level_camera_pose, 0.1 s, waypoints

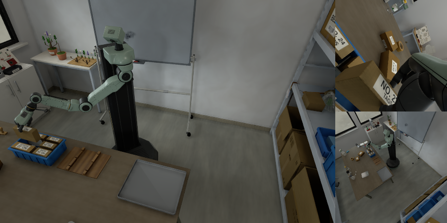R -1061 1094 1166, -44 89 14, -28 1 -96, 28, tips 20 24 149, 20 87 150, 8 54 76, -13 52 67. Base. Camera 1334, 1 62 79, 100 -2 0
R235774541456589514472501404028t500500500i500500500m500500500r500500500 B500500500

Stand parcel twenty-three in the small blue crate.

R234776542455588513472500404013t501515497i502486497 B501500500
